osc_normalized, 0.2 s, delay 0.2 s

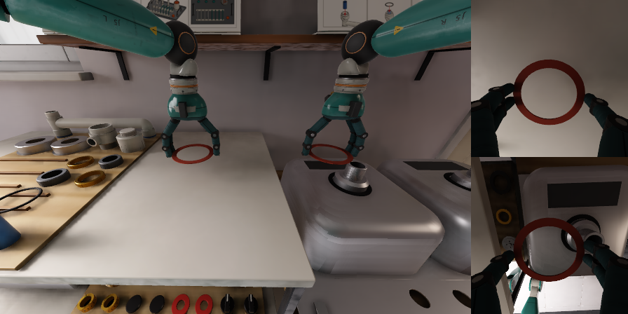R 576 -255 73, 0 -2 -100, 1 -100 2, 107, tips 0 -64 146, 12 60 147, -12 60 146. L 576 114 72, 1 2 -100, 1 -100 -2, 107, tips 0 63 146, 12 -62 147, -12 -62 147. Base. Head 0 30. Camera 198 0 269, 87 0 -50, 0 -100 0

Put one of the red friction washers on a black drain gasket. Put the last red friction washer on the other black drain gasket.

[0.000, 0.000, 0.000, 0.000, 0.000, 0.000, -0.47, 0.000, 0.000, 0.000, 0.000, 0.000, 0.000, 0.000, 0.000, 0.000, 0.000, 0.000, 0.000, 0.000, 0.000, 0.000, -0.47, 0.000, 0.000, 0.000, 0.000, 0.000, 0.000, 0.000, 0.000, 0.000, 0.000, -0.221, 0.000, 0.000, 0.000]
